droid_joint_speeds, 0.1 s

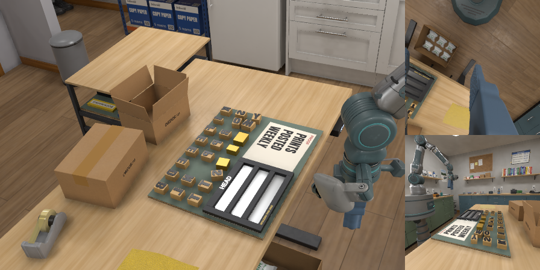R joints -12 10 130 0 40 12, 403 81 263, 0 0 -100, 0 100 0, 90. Torso joints 253. Base. Camera 494 713 982, 23 -75 -62, -97 -22 -10

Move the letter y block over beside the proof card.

[0.00, 0.00, 0.00, 0.00, 0.00, 0.00, 0.00, 0.000, 0.130, -0.143, 0.00]
